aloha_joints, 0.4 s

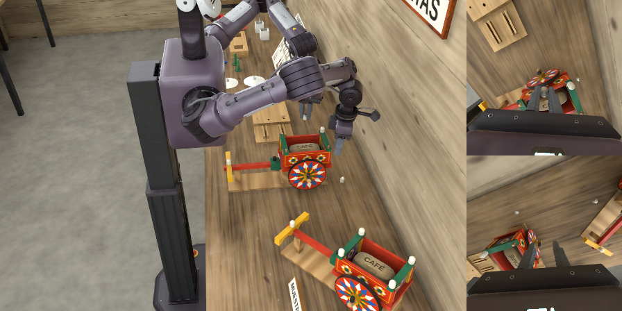R joints 124 19 -127 95 -62 35 -4, 490 -94 252, -9 2 -100, -23 -97 0, 34. L joints 120 34 -117 115 -72 18 50, 425 131 237, 0 1 -100, 88 -48 -1, 15. Torso joints 800. Base. Camera 138 -1238 1153, 1 79 -62, 100 -5 -5
[2.088, 0.592, -2.041, 2.012, -1.249, 0.312, 0.867, 0.13, 2.166, 0.327, -2.224, 1.661, -1.085, 0.613, -0.062, 0.31, 0.800, 0.000, 0.000, 0.000]

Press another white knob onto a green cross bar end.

[2.022, 0.226, -1.989, 1.655, -1.234, 0.407, 0.911, 0.00, 2.142, 0.499, -2.344, 1.645, -1.186, 0.567, -0.800, 0.31, 0.800, 0.000, 0.000, 0.000]
